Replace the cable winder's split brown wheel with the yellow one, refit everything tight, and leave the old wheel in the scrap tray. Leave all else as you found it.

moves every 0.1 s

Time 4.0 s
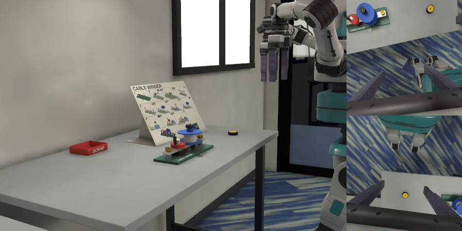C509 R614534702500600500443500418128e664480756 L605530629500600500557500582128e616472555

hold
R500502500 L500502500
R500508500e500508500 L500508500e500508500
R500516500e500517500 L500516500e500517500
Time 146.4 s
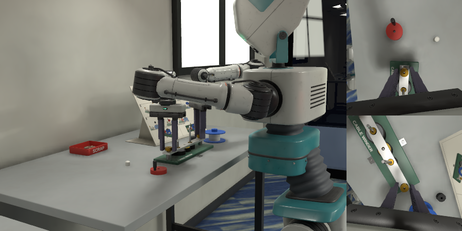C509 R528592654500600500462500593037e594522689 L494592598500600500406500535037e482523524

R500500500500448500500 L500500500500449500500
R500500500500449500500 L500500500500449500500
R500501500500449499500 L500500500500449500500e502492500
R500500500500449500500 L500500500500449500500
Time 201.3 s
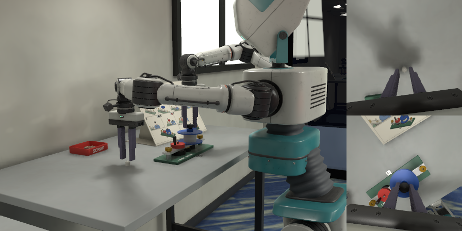C509 R516577634500600500599500517030e581500670 L456597589500600501414500552032e481529518

R499501502501551500500
R499501502501552500500
R499501502500552500500e503485490
R500501502501550500500
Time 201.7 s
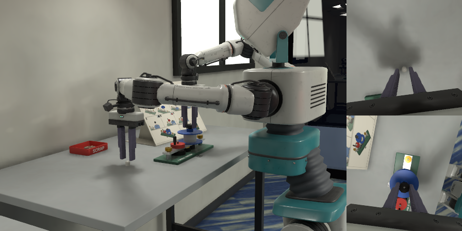C509 R516577634500600500582500442030e582494666 L456597589500600501414500552032e481529518

R500501502501534500500
R500500502501514500500
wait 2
R500500502501499500513
hold
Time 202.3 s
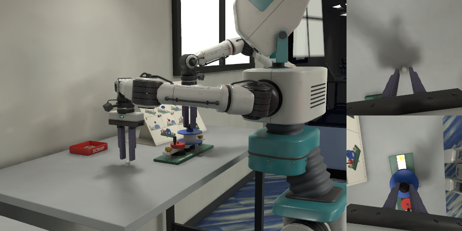C509 R516577635500600500567500426030e583492664 L456597589500600501414500552032e481529518

hold
hold
hold
R500500500
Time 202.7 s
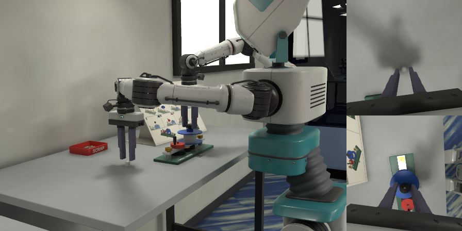C509 R516577635500600500567500426043e583492664 L456597589500600501414500552032e481529518

R500500499500498500500
R500500499500482500500
R500500500500462500500
R500500500500451500500
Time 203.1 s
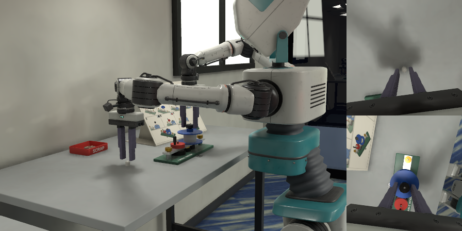C509 R516577635500600500586500448043e582494666 L456597589500600501414500552032e481529518

R500501500500449500500
R500500500500449500500
R500500500500449500500
R500500501500449500500
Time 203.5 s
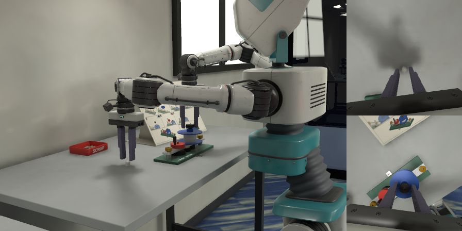C509 R516577635500600500594500533043e581500670 L456597589500600501414500552032e481529518

R500500500500449500500
R500500500500449500500
R500500500500448500500
R500501500500448500500
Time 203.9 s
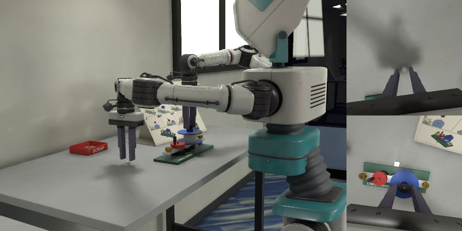C509 R516577635500600500543500590043e581505673 L456597589500600501414500552032e481529518

R500500500500449500500e499507503
R500500500500449500500
R500500500500449500500
R500500500500449500500
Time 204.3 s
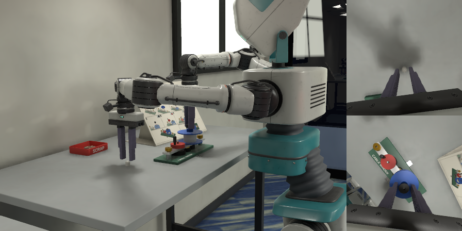C509 R516577635500600500476500597043e580509674 L456597589500600501414500552032e481529518

R500500500500449500500
R500501500500449500500
R500500500500449500500
R500500500500448500500e498504500
